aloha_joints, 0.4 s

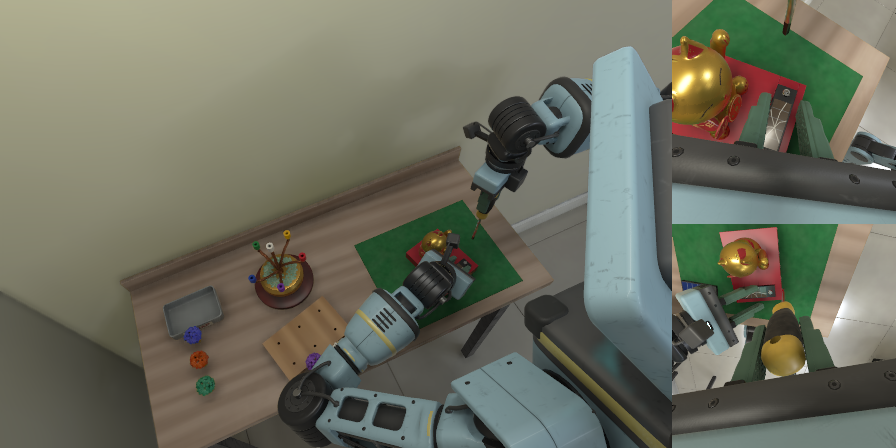R joints 125 11 -83 93 -80 99 -121, 454 9 1032, -2 0 -100, 41 -91 -1, 33. L joints 70 49 -68 129 -128 50 8, 416 66 850, 30 -66 -69, -91 -40 -1, 28. Torso joints 408. Base. Camera 86 445 1769, 51 -15 -84, -38 -92 -7
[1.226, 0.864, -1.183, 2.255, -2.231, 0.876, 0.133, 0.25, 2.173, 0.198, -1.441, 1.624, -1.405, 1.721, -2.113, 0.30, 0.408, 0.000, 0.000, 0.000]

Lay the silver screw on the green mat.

[1.130, 0.750, -1.165, 2.309, -2.605, 1.027, 0.503, 0.25, 2.265, 0.263, -1.464, 1.447, -1.348, 1.769, -2.343, 0.14, 0.410, 0.000, 0.000, 0.000]
